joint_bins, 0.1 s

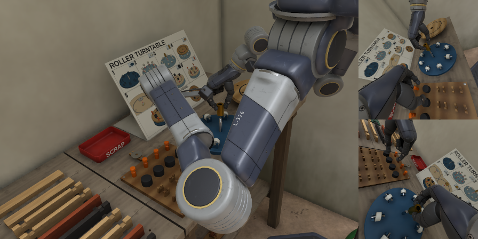R joints 20 23 -61 112 14 -85 12, 406 17 916, 0 -1 -100, 79 61 0, 15, tips 14 31 124, 23 60 125, 5 61 125, -10 43 56, -22 42 51. L joints 84 58 -91 112 79 -69 -34, 396 219 931, 0 0 -100, -54 84 0, 17, tips 15 -24 124, 15 -70 126, 6 -43 74, -10 -40 66, -21 -39 59. Torso joints 614. Base. Camera -106 714 1413, 61 -59 -53, -74 -67 -9

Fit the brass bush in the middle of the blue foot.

128 128 128 128 128 128 128 1 128 128 128 128 128 128 128 128 128 128 128 128 128 128 128 128 128 128 128 128 128 128 46 128 128 128 128 128 128 128 128 128 128 128 128 128 128 128 128 128 128 128
